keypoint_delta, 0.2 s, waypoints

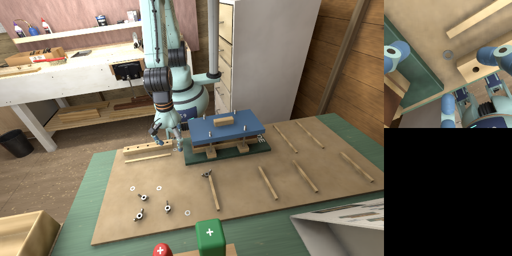R -125 460 529, 0 100 -1, -58 0 81, 76, tips 0 -53 147, 37 21 144, -37 21 145. Base. Camera 522, -7 61 79, 99 11 0

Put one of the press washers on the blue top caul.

R499517501490500517513500485t500509500i489494489m511494488 B500500500
